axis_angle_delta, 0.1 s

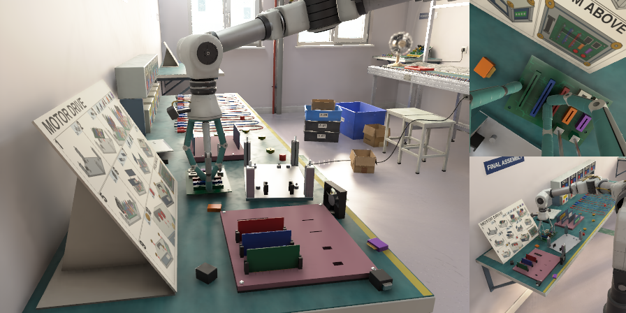R 606 -396 30, -1 0 -100, -13 -99 0, 30, tips 0 -53 200, 5 2 199, -5 2 199. Base. Camera 762 423 361, -25 -91 -32, -96 27 -1

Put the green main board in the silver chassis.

position: 0.0 0.0 -0.4; rotation: -0.22 -0.97 0.08 0.2; gripper: 2.7; thumb: 0.0 0.0 0.0; index: -0.3 0.0 0.0; middle: 0.2 -0.1 -0.1
